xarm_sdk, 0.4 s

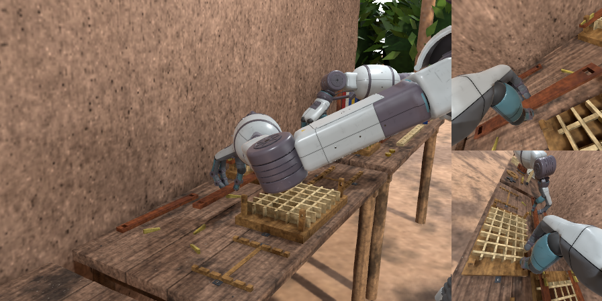R 597 -239 224, 0 0 -100, 34 94 0, 10, tips 21 37 153, 23 80 155, 8 55 93. L 741 118 138, -3 0 -100, -100 -2 3, 26, tips 21 -33 153, 29 -79 154, 5 -80 154. Base. Camera -139 1441 754, 54 -79 -30, -83 -56 0
right.set_servo_cartesian([596.7, -239.0, 224.5, 179.8, 0.2, 160.2])
right.set_gripper_position(71)
right.move_thumb(21.2, 36.7, 153.1)
right.move_index(23.3, 79.7, 155.0)
right.move_middle(8.4, 54.5, 92.7)
left.set_servo_cartesian([740.5, 117.8, 137.7, 178.5, 0.1, -89.0])
left.set_gripper_position(188)
left.move_thumb(20.7, -32.7, 152.8)
left.move_index(29.1, -78.9, 154.4)
left.move_middle(5.4, -80.1, 154.0)
base.move(0.0, 0.0, 0.0)

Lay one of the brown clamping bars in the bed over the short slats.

right.set_servo_cartesian([597.0, -239.1, 224.9, 179.8, 0.3, 160.2])
right.move_thumb(21.0, 36.4, 153.8)
right.move_index(23.6, 79.2, 154.4)
right.move_middle(8.3, 54.6, 92.8)
left.set_servo_cartesian([644.5, 47.1, 153.3, 170.9, 0.1, -88.9])
left.set_gripper_position(81)
left.move_thumb(23.3, -56.3, 145.9)
left.move_index(28.9, -63.2, 149.3)
left.move_middle(5.8, -73.8, 151.6)
base.move(0.1, -0.1, 0.0)
